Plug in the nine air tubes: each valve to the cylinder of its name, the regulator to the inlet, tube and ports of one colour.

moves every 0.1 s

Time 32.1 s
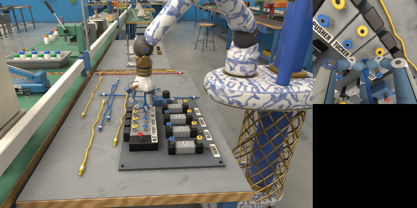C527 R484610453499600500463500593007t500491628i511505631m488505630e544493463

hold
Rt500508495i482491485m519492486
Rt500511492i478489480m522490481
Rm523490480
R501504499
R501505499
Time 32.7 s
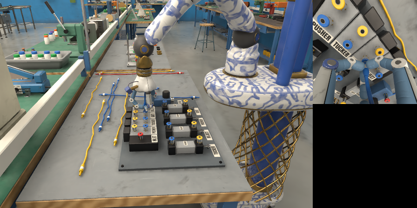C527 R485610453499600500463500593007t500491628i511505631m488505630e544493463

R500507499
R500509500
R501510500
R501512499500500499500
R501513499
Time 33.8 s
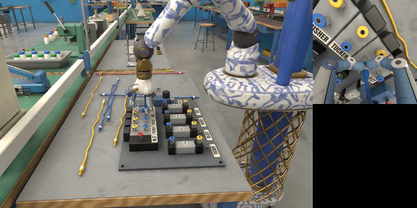C527 R485612453500600500463500593007t500491628i511505631m488506631e543494462

Rt500499500i500501500m501500500
Ri501501500m499501500
Rt500498500i502501500m498501500
Rt500497500i502501500m498501500
Rm498501500
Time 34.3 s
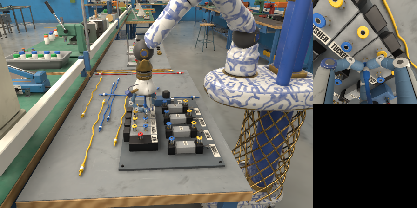C527 R485613453500600500463500593011t500488628i512506630m486506630e543494462

Ri502501501
R500500500t500498500i503502501m497502501
R500496500t500493502i508506502m493505502
R500492500t500492504i509507503
R500493501t500493504i506504502m496503502
Ri501501501m499501501
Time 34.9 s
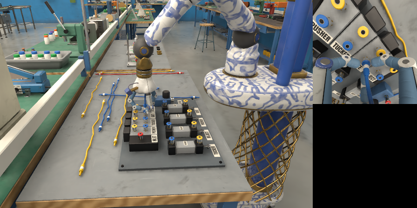C527 R485611453500600500463500593028t500480631i520512633m480511632e544493463

Rt500498501
R500500500
R501499499
R504496492
R507492484
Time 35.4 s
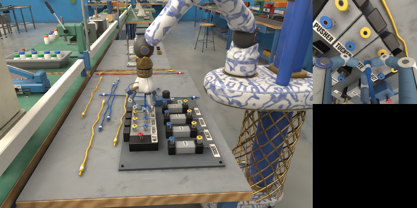C527 R486610451500600500463500593029t500478632i520511633m480511632e544493462

R510485476
R510478473500499500500
R509465476501494500500
R507453482502488500500
R504444493504480499500
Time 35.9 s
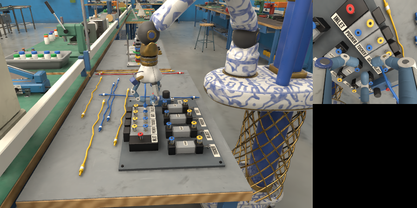C527 R490593440499600502452498588029t500478632i520511633m480511632e553487461

R499443506505475498500
R493451525506471497500
R489463541506469496500
R487479550507468495500
R487491552507468494500e494497515
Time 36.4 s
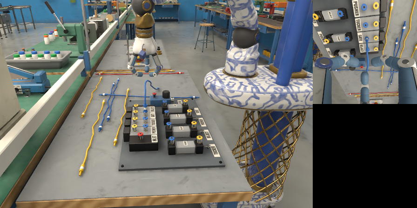C527 R486573457501599513414494550029t500478632i520511633m480511632e557479471

R488498552507468494500
R488500551506468493500
R488500550506468492500
R488500549507468492500
R488501547507468491500
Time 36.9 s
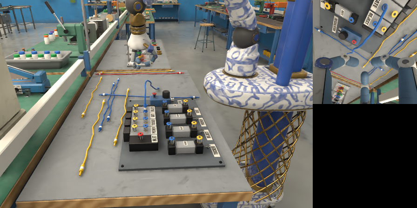C527 R480573484503597525400505494029t500478632i520511633m480511632e552479479

R488502547506469490500
R488506547506469489500
R489510548506469489500
R489517547506470488500
R489523545506470487500
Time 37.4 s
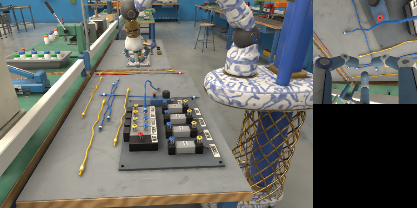C527 R475578509506593537421527445029t500478632i520511633m480511632e544482486

R489530544506470486500
R490535543505471486500
R490540541505473486500
R491542537504476486500
R493541530504479488500
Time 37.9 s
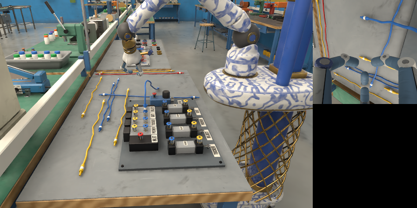C527 R470598531510587548464548420029t500478632i520511633m480511632e531494493

R494539525503483491500
R496535515502488493500
R498531508502491495500
R499524503501495497500
R500518501500497499500
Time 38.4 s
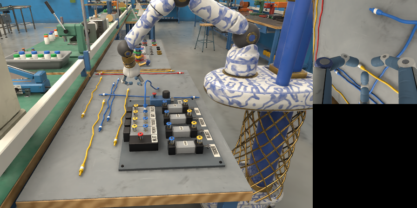C527 R469614537510585552484553417029t500478632i520511633m480511632e522506495

R500510500
hold
R500500499
hold
B499500500
B491501500
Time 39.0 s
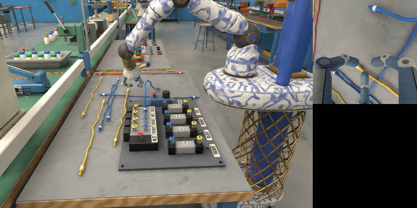C527 R469616537510585552485553417029t500478632i520511633m480511632e521507495

B476502500
B460503501
B450504501
B448505501
B453504500
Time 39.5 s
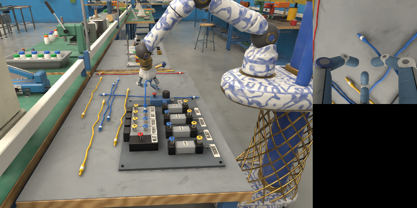C527 R491615535509585552485553416029t500478632i520511633m480511632e541507493

B465503500
B482502500
hold
hold
hold
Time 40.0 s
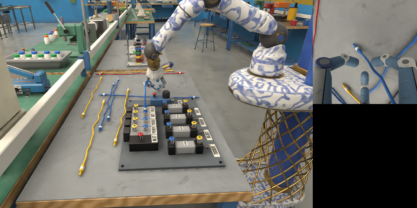C527 R498616535509585552485553416029t500478632i520511633m480511632e551507493

hold
hold
hold
R501500508
R502501516
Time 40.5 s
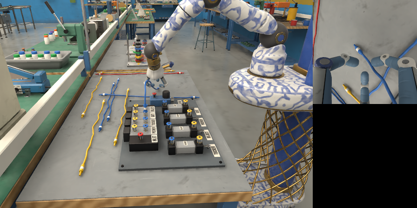C527 R498616537509585552485553417029t500478632i520511633m480511632e551507493

R502503523
R503506525
R503511523
R502515518
R501515511
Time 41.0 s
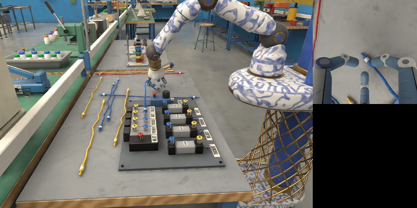C527 R499621548510585552485553416029t500478632i520511633m480511632e549510499

R501513506
R501513503
R501513501
R500510500
R500507500
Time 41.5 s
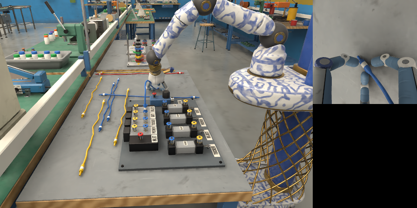C527 R500627549510585552485553417029t500478632i520511633m480511632e547514500

R500504500
hold
Rt500502500i498499500m502500500
Rt500505501i496498501m504499501
hold
Rt500504500i496498500m504499501
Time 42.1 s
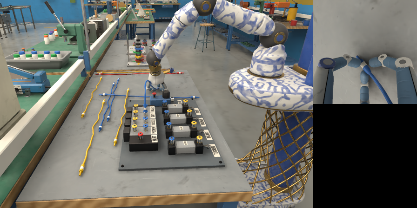C527 R500628549509585552485553416021t500482633i516508633m483509632e546515500

Rt500504500i495498500m504499501
Rt500499500i495498500m504498500
Rt500498500i495498500m505498500
Ri495498500m505498500
Rt500502499i498499499m502500499
